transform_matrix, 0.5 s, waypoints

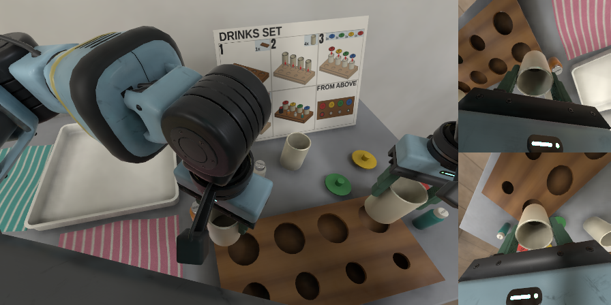R 432 -249 134, -1 -1 -100, 18 98 -1, 60. L 321 51 155, 1 0 -100, 30 95 0, 59. Base. Head 12 52. Camera 194 16 487, 60 13 -79, 21 -98 0
right matrix: -0.984 0.179 -0.009 0.432 0.179 0.984 -0.008 -0.249 0.007 -0.009 -1.000 0.134; gripper: 0.060
left matrix: -0.953 0.302 0.007 0.321 0.302 0.953 -0.005 0.051 -0.008 -0.002 -1.000 0.155; gripper: 0.059
base: 0.000 0.000 0.000
head: 0.210 0.906

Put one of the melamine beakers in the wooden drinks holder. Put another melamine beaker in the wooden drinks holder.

right matrix: -0.984 0.176 -0.010 0.425 0.176 0.984 -0.008 -0.252 0.008 -0.009 -1.000 0.119; gripper: 0.056
left matrix: -0.940 0.342 0.008 0.308 0.342 0.940 -0.008 0.011 -0.010 -0.005 -1.000 0.120; gripper: 0.055
head: 0.227 0.903
